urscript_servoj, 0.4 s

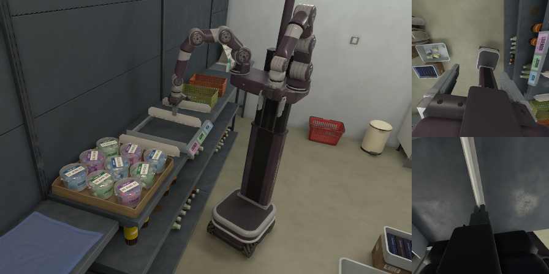R joints 42 49 35 82 -5 12 33, 348 -448 85, 1 -3 -100, -94 -34 0, 2. L joints 2 20 1 121 0 37 -2, 399 198 342, 0 0 -100, 0 -100 0, 94. Torso joints 974. Base. Camera 1663 714 905, -72 -50 -49, -60 79 9
servoj([0.7251, 0.8485, 0.6178, 1.4326, -0.0827, 0.2177, 0.5823]) # right
rq_move(249) # right
servoj([0.0290, 0.3535, 0.0252, 2.1152, -0.0008, 0.6477, -0.0285]) # left
rq_move(0) # left
set_torso([0.974])
set_base([0.000, 0.000, 0.0000])

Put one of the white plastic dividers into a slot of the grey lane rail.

servoj([0.6960, 0.8579, 0.6078, 1.4179, -0.0578, 0.2303, 0.5863]) # right
rq_move(255) # right
servoj([0.0301, 0.3542, 0.0252, 2.1145, 0.0008, 0.6481, -0.0309]) # left
set_base([0.000, 0.000, 0.0002])
